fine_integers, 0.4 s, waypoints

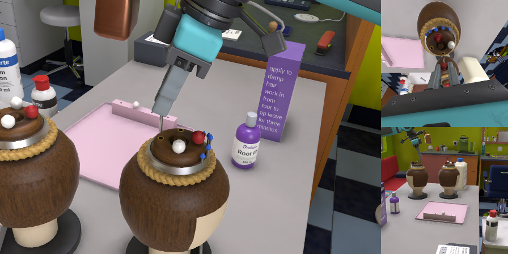R 593 -186 313, 34 -3 -94, 10 99 0, 17. Camera 603 240 549, -9 -84 -54, -99 6 8
59339,-18591,31256,1423,27892,-244,1711

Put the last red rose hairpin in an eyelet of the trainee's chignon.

59183,-18472,30317,1424,27891,-238,1342
